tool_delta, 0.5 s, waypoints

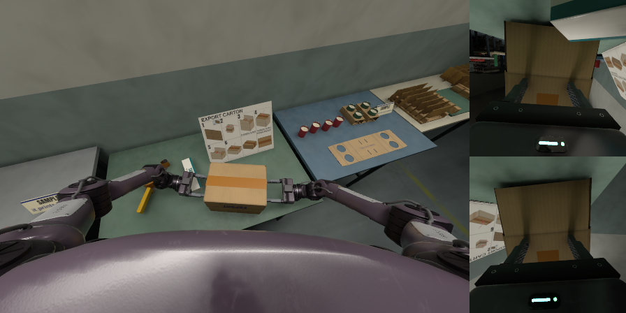R 154 728 267, -98 20 9, -8 4 -100, 81. L -139 728 287, 98 20 -7, 8 -4 100, 81. Base. Camera 846, 0 84 54, 100 0 0

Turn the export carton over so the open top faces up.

R458501498509497444499 L458500497490496556499 B500500500
